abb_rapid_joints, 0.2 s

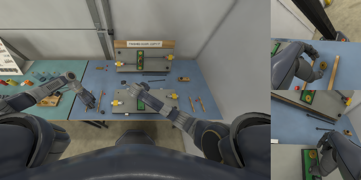R joints 11 25 -67 92 -14 -99 84, 446 -44 61, 0 0 -100, 85 -52 0, 20, tips 16 22 107, 17 71 107, 7 44 74, -10 40 64, -22 39 58. L joints 67 72 -113 73 108 -86 -131, 346 337 44, 0 0 -100, 71 70 0, 37, tips 15 -21 124, 24 -73 125, 7 -73 125, -10 -40 66, -21 -39 60. Torso joints 698. Base. Head 0 60. Camera 100 2 692, 50 0 -87, 0 -100 0
T_ROB_R: MoveAbsJ [11.2,25.0,-67.3,91.7,-14.2,-98.7,83.5], vmax, fine, tool0;
T_ROB_R: g_MoveTo 20.4;
T_ROB_R: Set_thumb [16.4,22.2,106.8];
T_ROB_R: Set_index [17.2,71.5,107.3];
T_ROB_R: Set_middle [6.6,43.7,73.8];
T_ROB_R: Set_ring [-10.2,40.3,63.6];
T_ROB_R: Set_little [-21.6,39.5,57.9];
T_ROB_L: MoveAbsJ [67.2,71.6,-112.6,72.9,107.8,-86.4,-130.9], vmax, fine, tool0;
T_ROB_L: g_MoveTo 37.3;
T_ROB_L: Set_thumb [14.9,-20.8,124.2];
T_ROB_L: Set_index [23.5,-73.0,125.2];
T_ROB_L: Set_middle [6.6,-73.2,125.1];
T_ROB_L: Set_ring [-9.8,-40.2,65.6];
T_ROB_L: Set_little [-21.4,-39.2,59.5];
Set_torso [698.1];
Set_base [0.0,0.0,0.0];
Set_head [0.0,60.1];

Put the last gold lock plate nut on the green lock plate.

T_ROB_R: g_MoveTo 20.5;
T_ROB_R: Set_thumb [16.5,22.3,106.8];
T_ROB_R: Set_index [16.3,71.5,107.3];
T_ROB_R: Set_middle [6.6,43.7,74.0];
T_ROB_R: Set_ring [-10.2,40.3,65.1];
T_ROB_R: Set_little [-21.0,39.5,59.4];
T_ROB_L: MoveAbsJ [67.4,70.6,-113.0,71.7,107.2,-86.0,-131.7], vmax, fine, tool0;
T_ROB_L: g_MoveTo 37.0;
T_ROB_L: Set_thumb [15.0,-20.5,124.2];
T_ROB_L: Set_index [23.5,-73.3,125.1];
T_ROB_L: Set_middle [6.6,-73.1,125.8];
T_ROB_L: Set_ring [-9.8,-40.3,65.8];
T_ROB_L: Set_little [-20.8,-39.2,59.1];
Set_base [0.2,0.2,0.0];
Set_head [0.1,60.0];
